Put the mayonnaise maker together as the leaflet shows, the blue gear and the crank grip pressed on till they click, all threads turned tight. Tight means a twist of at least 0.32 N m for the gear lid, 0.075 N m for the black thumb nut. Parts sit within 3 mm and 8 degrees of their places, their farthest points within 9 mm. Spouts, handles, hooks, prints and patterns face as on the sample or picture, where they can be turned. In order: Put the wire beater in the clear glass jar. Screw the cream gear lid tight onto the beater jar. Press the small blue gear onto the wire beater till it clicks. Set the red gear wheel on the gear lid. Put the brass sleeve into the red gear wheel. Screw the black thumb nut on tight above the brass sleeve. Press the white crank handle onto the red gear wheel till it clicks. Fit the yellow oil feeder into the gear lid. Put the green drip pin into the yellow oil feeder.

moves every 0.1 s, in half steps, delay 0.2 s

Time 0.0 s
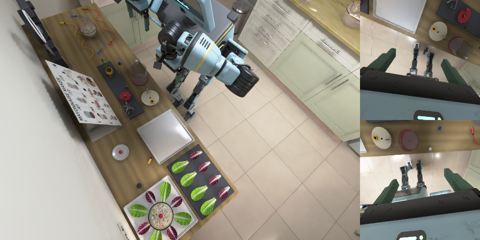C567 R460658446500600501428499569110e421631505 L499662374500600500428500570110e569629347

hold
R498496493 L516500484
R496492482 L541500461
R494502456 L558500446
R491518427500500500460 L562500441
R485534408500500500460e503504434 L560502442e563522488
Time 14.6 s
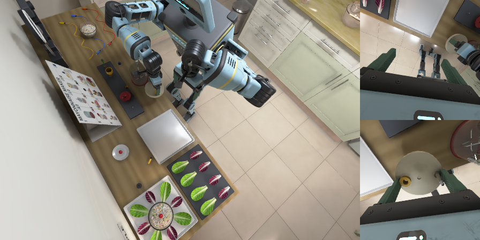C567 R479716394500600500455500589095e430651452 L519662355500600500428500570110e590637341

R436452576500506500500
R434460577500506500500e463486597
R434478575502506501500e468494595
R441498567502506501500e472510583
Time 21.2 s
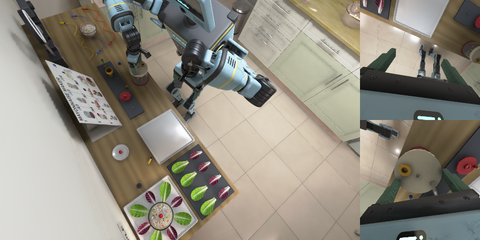C567 R454714423500600501493501400095e418638488 L519662355500600500428500570110e590637341

R502502501500400500500
R502500501500400500500
R501500503502400501500e494514500
R501502503502408501500
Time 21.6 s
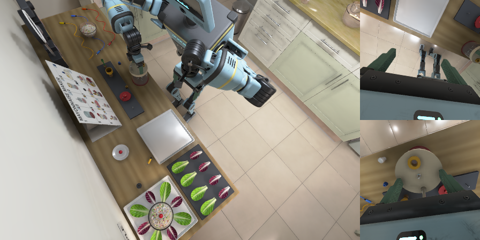C567 R454714423500600501563501422088e416642488 L519662355500600500428500570110e590637341

R502512501500442500500
R500522500500482500500
R498528499500514500500
R497538501502534501500
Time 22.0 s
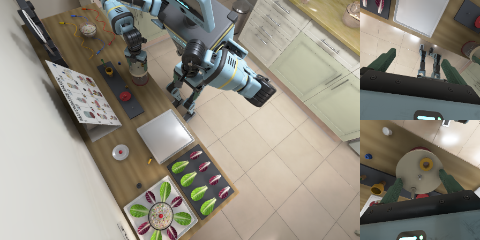C567 R455715424500600501597500474088e415646488 L519662355500600500428500570110e590637341

R498538499502558501500
R498540499502578501500e503496491
R498540499502584501500
R496538499500586500500
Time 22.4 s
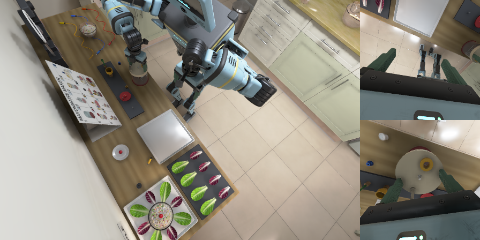C567 R455715424500600500588500452088e415646488 L520662355500600499428500570110e590637341

R497538497500588500500
R497538497500588500500
R497538497500588500500e503496491
R497538497500586500500e506494489
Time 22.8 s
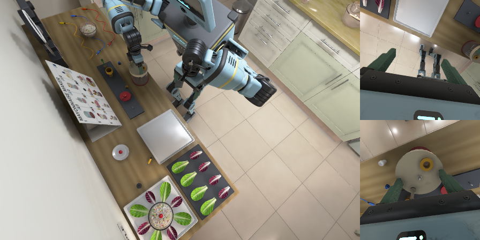C567 R454715424500600501543501410088e416643488 L520662355500600499428500570110e590637341

R497538497500568500500e503498491
R497538497500548500500
R497538497500526500500
hold
